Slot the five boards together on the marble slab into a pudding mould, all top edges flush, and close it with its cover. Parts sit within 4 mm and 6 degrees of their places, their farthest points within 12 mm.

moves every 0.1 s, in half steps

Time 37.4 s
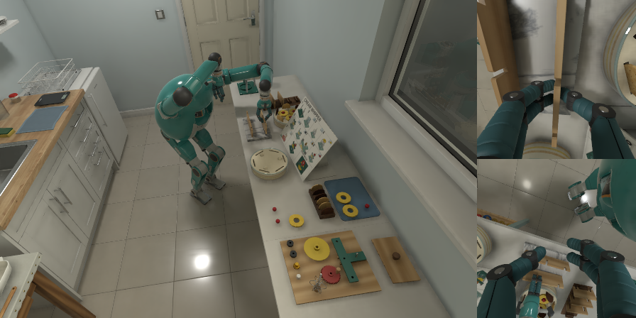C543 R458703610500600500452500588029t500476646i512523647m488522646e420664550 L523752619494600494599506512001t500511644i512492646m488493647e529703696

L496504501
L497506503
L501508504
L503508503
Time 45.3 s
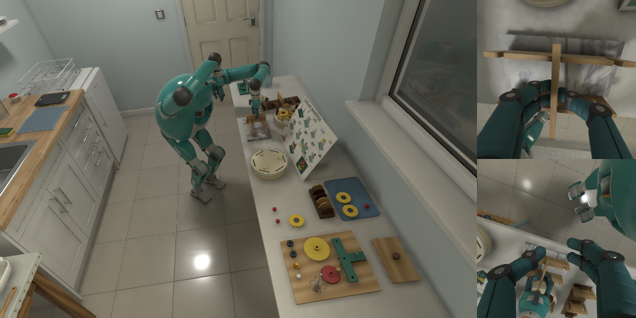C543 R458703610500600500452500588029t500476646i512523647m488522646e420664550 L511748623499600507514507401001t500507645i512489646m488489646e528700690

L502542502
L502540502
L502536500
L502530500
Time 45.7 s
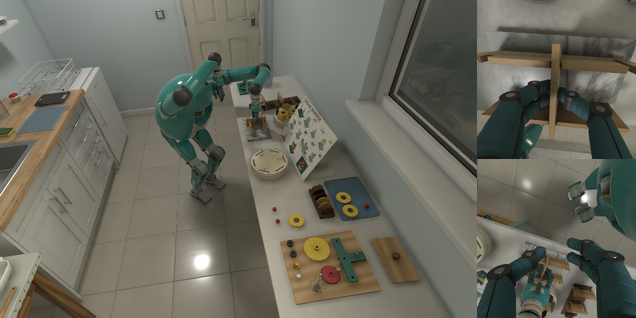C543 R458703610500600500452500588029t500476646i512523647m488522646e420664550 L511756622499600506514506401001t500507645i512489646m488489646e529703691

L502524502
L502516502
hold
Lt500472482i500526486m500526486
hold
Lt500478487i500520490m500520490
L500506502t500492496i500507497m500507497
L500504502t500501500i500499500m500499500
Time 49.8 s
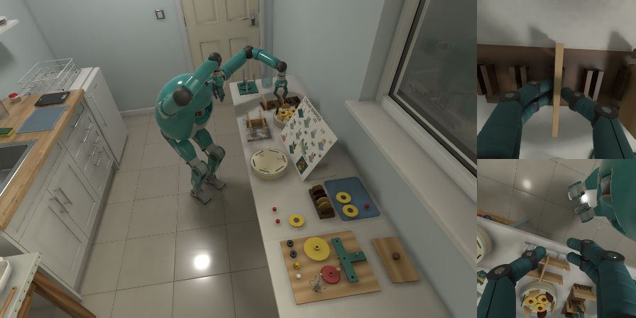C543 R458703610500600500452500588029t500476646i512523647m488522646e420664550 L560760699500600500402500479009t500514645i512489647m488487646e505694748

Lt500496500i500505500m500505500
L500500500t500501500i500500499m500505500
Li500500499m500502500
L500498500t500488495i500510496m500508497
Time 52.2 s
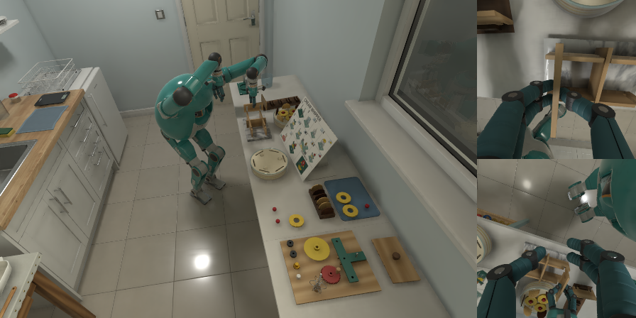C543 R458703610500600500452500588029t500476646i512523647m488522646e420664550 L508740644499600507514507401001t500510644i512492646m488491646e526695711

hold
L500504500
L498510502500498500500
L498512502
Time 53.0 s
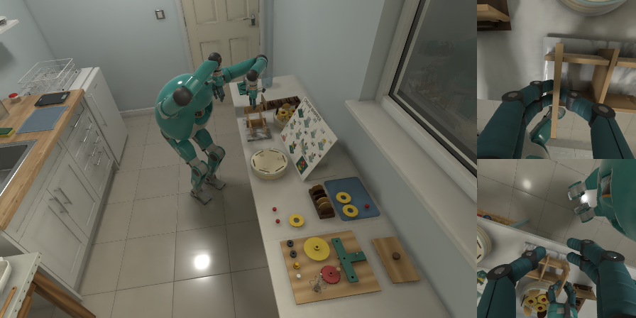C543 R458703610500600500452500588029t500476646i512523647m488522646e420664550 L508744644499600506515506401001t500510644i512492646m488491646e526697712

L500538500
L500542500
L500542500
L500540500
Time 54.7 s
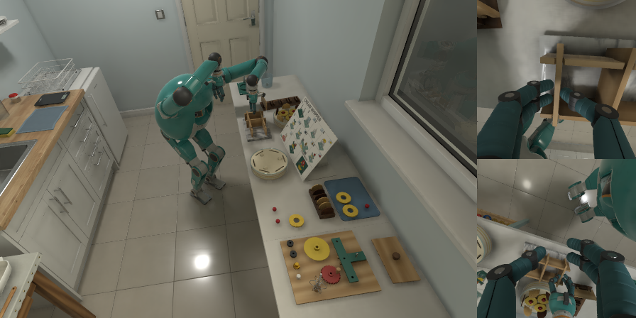C543 R458703610500600500452500588029t500476646i512523647m488522646e420664550 L508751645500600506512506401011t500515644i512487647m488486646e526700712

L520456543500534502500t500511501
L532470569500560502500t500507501
L538486588498580502500
L537496590498588502500
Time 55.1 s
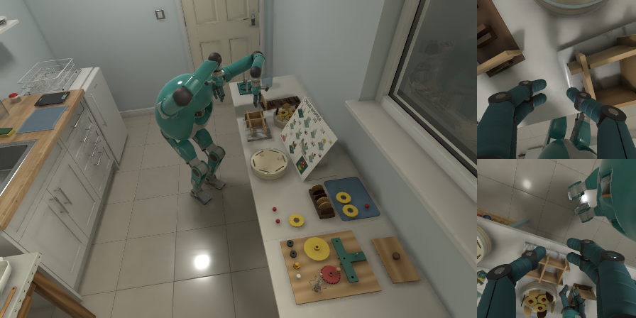C543 R458703610500600500452500588029t500476646i512523647m488522646e420664550 L515746661501600505465505406029t500524645i512477647m488478646e520696728

L535500584498590502500
L534504579499586504500
L534506579499586504500
L535508584498582502500
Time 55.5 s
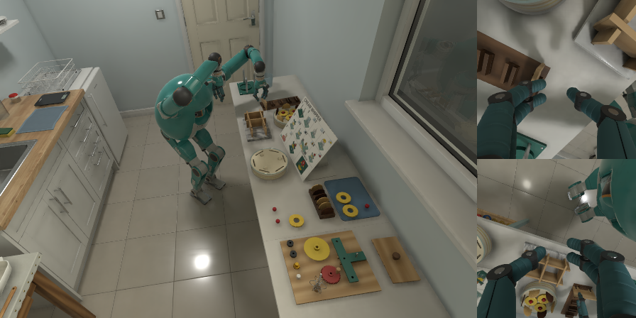C543 R458703610500600500452500588029t500476646i512523647m488522646e420664550 L522747678501600502416502446029t500524646i512477647m488478646e506692747

L538510590497578503500e424476562
L533516575497558503500e441488546
L521520549498534500500
L509516523
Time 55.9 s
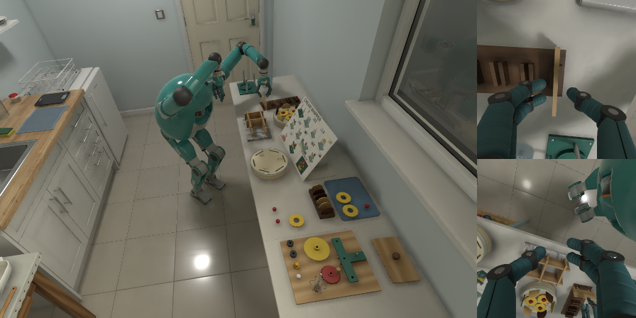C543 R458703610500600500452500588029t500476646i512523647m488522646e420664550 L528750692500600500402500479029t500524646i512477647m488478646e493688757

L504506507502504500500
hold
L500500498
Lt500498500i500502500m500501500
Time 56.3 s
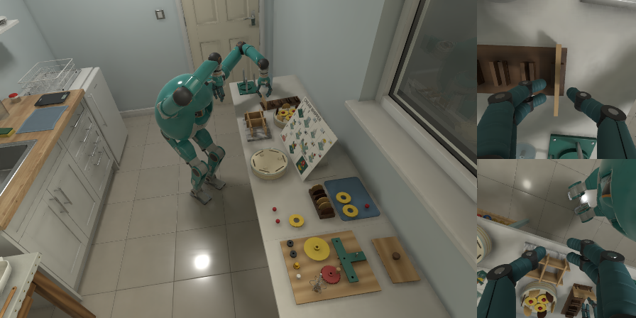C543 R458703610500600500452500588029t500476646i512523647m488522646e420664550 L528750692500600500402500480029t500524646i512477647m488478646e493688757

L500510498t500495500i500505500m500504500
L498522498500498500500t500495500i500505500
L498534498t500495500i500505500m500504500
L500542500t500495500i500505500m500504500
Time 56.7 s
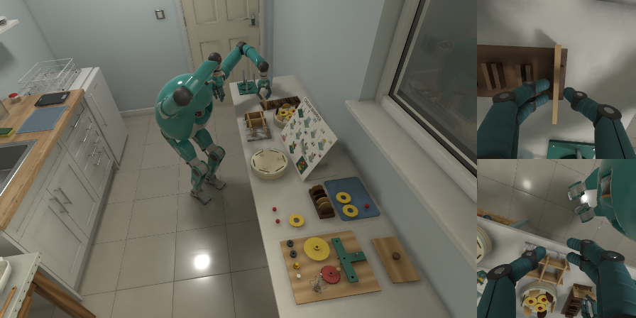C543 R458703610500600500452500588029t500476646i512523647m488522646e420664550 L528756692500600500402500479019t500518646i512483647m488482646e493688757

L500538500t500495500i500505500m500504500
L500528500t500495500i500505500m500504500
L498516500t500495500i500505500m500504500
Lt500495500i500505500m500504500
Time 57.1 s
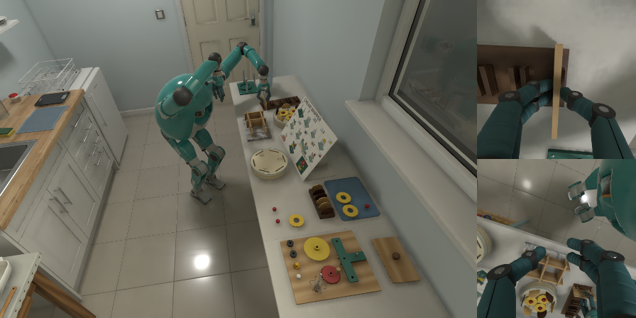C543 R458703610500600500452500588029t500476646i512523647m488522646e420664550 L528761692500600500402500479007t500512646i512488647m488486646e494689756

L500500500t500495500i500506500m500505500
Lt500500499i500501499m500505500
Lt500496498i500504498m500502499
Lt500483492i500513494m500510495
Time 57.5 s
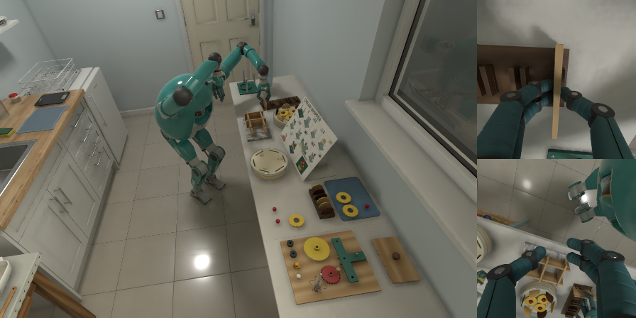C543 R458703610500600500452500588029t500476646i512523647m488522646e420664550 L528761692500600500402500479005t500511646i512489647m488489646e494689756

Lt500472484i500522489m500518490
L500486500t500468479i500526486m500524487
L500466500500498500500t500470480i500527486
L498444484500490500500
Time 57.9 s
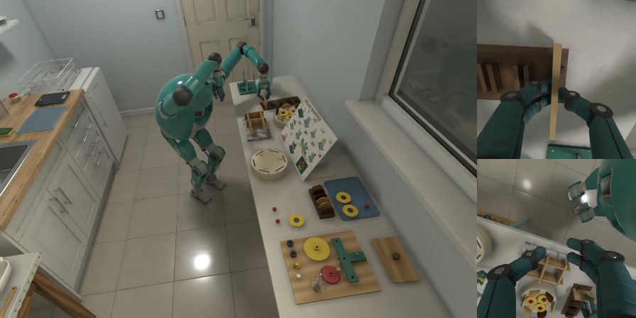C543 R458703610500600500452500588029t500476646i512523647m488522646e420664550 L528758692500600500402500478002t500508645i512490647m488490646e494688756

L493428459500480500500
L487430423500466500500
L482442391502450500500
L480456371502438500500
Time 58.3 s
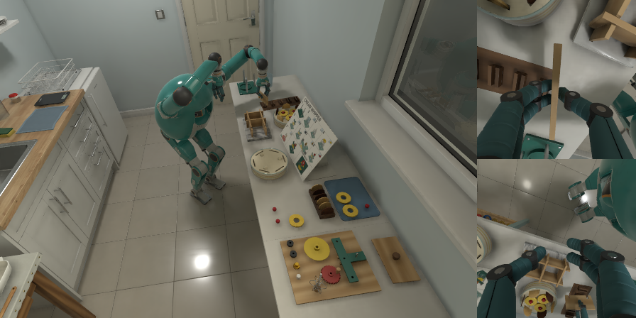C543 R458703610500600500452500588029t500476646i512523647m488522646e420664550 L525743677500600501411501455001t500508645i512490647m488490646e506692747

L480466363502430500500e598524372
L479476361502424500500e581514359
L477482360503420497500e563508351
L477488360503420497500e544504347
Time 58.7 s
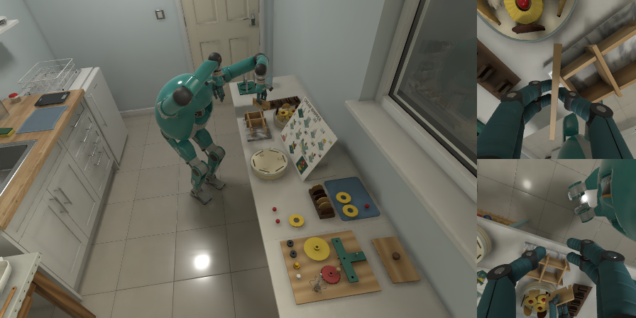C543 R458703610500600500452500588029t500476646i512523647m488522646e420664550 L521737643500600504454504411001t500508645i512490647m488490646e524696717

L479488359501424496500e523496347
L475492362501432496500e504480360
L474496364501438496500e488474363
L478502382502452498500e481482385
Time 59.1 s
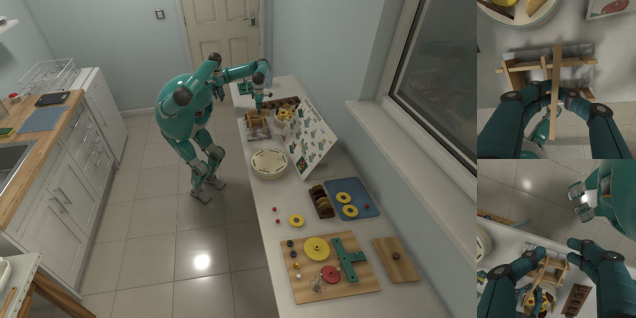C543 R458703610500600500452500588029t500476646i512523647m488522646e420664550 L516735613500600507502507400001t500508645i512490647m488490646e526693684

L483512405500468498500e480494410
L488520439498482498500
L494524473498492498500
L500520492
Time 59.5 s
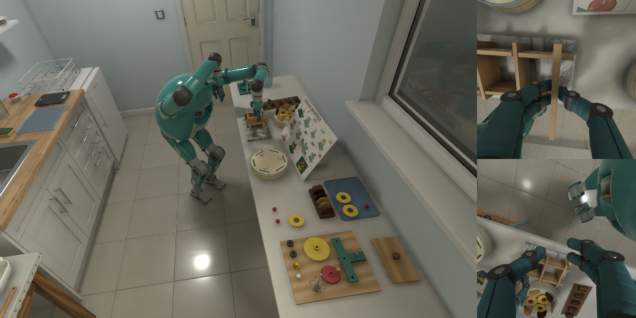C543 R458703610500600500452500588029t500476646i512523647m488522646e420664550 L514739602500600507514506401001t500508645i512490647m488490646e523693671

hold
L500500500500500500500
hold
hold
L500506500
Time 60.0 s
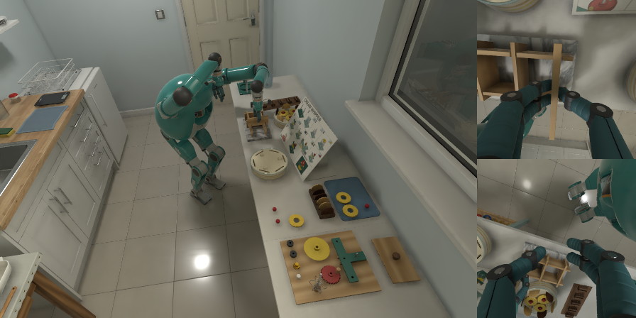C543 R458703610500600500452500588029t500476646i512523647m488522646e420664550 L514740602500600506515506401001t500508645i512490647m488490646e523693670

L500514500498500502500
L502516500
L502512500
L500516500
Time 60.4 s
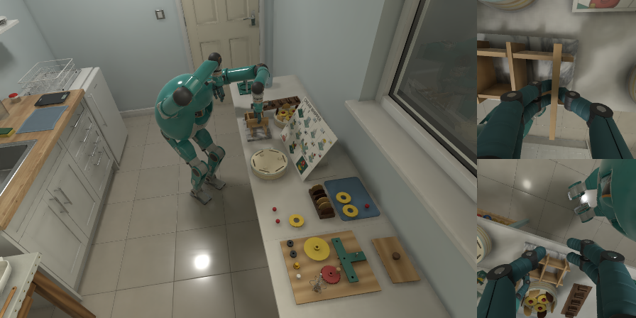C543 R458703610500600500452500588029t500476646i512523647m488522646e420664550 L514742602499600506514506401001t500508645i512490647m488490646e524695671

L500520500
L500526500
L500534500t500471482
L500542500
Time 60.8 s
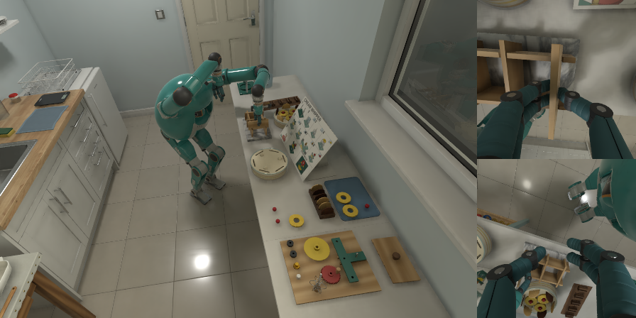C543 R458703610500600500452500588029t500476646i512523647m488522646e420664550 L514747602499600506515506401001t500508644i512490647m488489646e524697671

L498546500
L500542500
L500536500
L498530500
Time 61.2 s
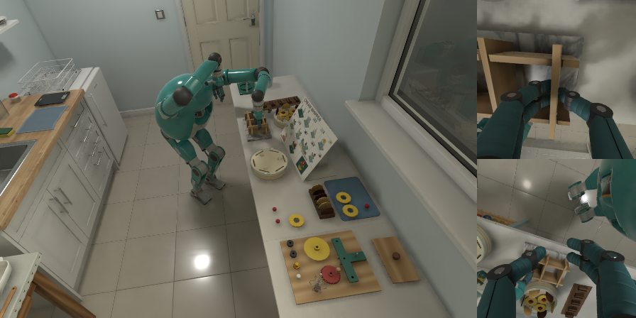C543 R458703610500600500452500588029t500476646i512523647m488522646e420664550 L514755602499600506515506401001t500508644i512490647m488489646e525701671

L498524500
L500516500
L498510500
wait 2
L498506500t500481489i500518491m500517492
L498502500t500495498i500505499m500504499
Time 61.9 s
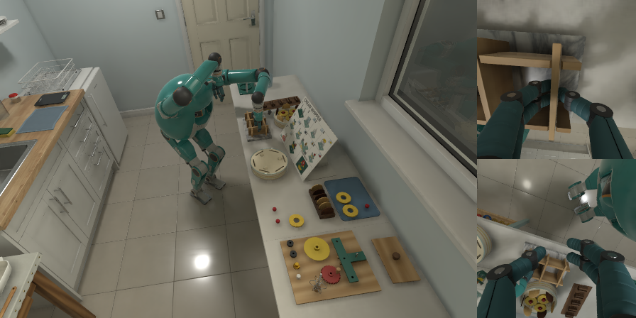C543 R458703610500600500452500588029t500476646i512523647m488522646e420664550 L514758602499600506515506401002t500508644i512490647m488489646e525702671

L498500500t500501500i500499500m500499500
L500494500t500502500i500498500m500498500
L500480500t500503500i500497500m500497500
L500464500t500505500i500495500m500495500
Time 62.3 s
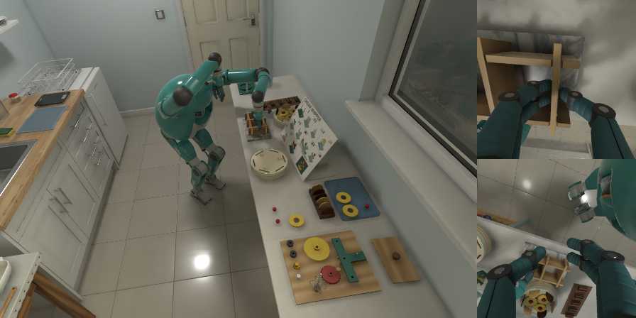C543 R458703610500600500452500588029t500476646i512523647m488522646e420664550 L514755602499600506515506401009t500512645i512486647m488486646e525702671

L507444503498488498500t500515500i500487499m500487500
L516426507498470498500t500521500i500481499m500480500
L525412511498448498500t500517500m500485500
L532408513495432497500i500491500e491446516
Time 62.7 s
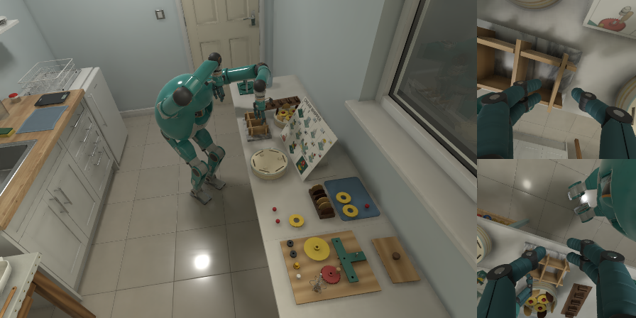C543 R458703610500600500452500588029t500476646i512523647m488522646e420664550 L518738603499600503542503409046t500532645i512469646m488469646e524694673

L534412513495430497500
L531420511495440497500
L523444509498460498500
L518464506500478500500
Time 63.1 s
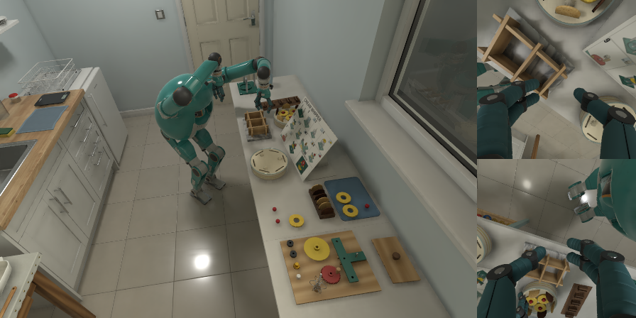C543 R458703610500600500452500588029t500476646i512523647m488522646e420664550 L524723606500600500573500432049t500534645i512468646m488467646e523686677

L511484504500492500500
L502496502
hold
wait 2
B501499500
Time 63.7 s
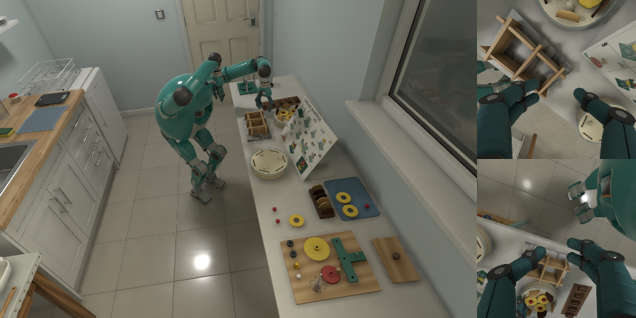C543 R458703610500600500452500588029t500476646i512523647m488522646e420664550 L525722606500600500574500433049t500534645i512468646m488467646e522685677

B503497500
B506495499
B510492499
B512490499
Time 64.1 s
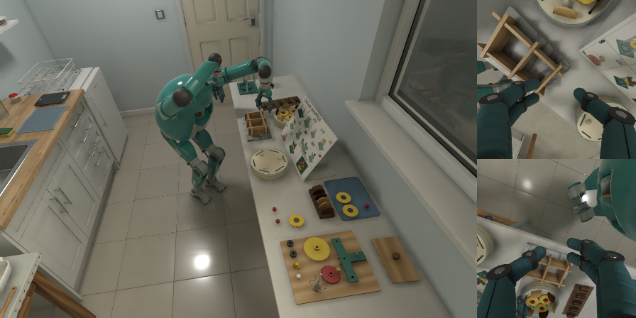C543 R459703607500600500452500588029t500476646i512523647m488522646e420664547 L525722603500600500574500433049t500534645i512468646m488467646e523685673

B515488499
B517486498
B519485498
B522483498
